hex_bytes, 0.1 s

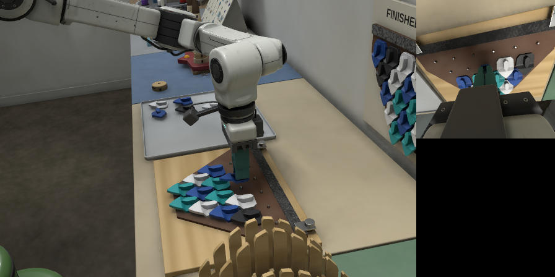R 22 472 712, 0 100 0, 17 0 -99, 6. Base. Camera 1334, -5 48 88, 100 10 0

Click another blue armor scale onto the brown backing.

809807848800800800FFF800800800
